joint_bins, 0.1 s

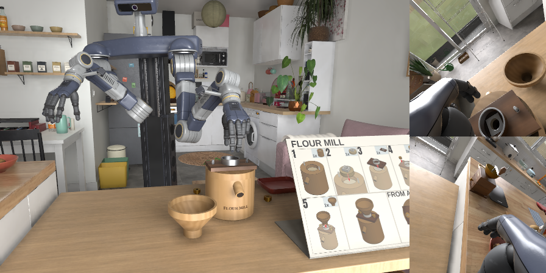R joints -70 54 62 123 -47 -95 -29, 442 -154 295, 4 0 -100, 100 1 4, 96, tips 15 -12 123, 21 106 124, 4 106 125, -13 107 122, -28 104 102. L joints 23 27 24 104 6 -97 -23, 438 422 223, 0 -1 -100, -93 -37 0, 79, tips 15 0 125, 24 -93 126, 6 -94 125, -10 -40 66, -21 -39 59. Torso joints 646. Base. Camera 1319 508 401, -97 -19 -17, -19 98 0

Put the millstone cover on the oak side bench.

128 128 128 128 128 128 128 255 128 128 128 128 128 128 128 128 128 128 128 128 128 128 128 127 125 128 127 129 131 128 206 128 127 128 128 130 129 128 130 128 128 128 128 128 128 128 128 128 128 128
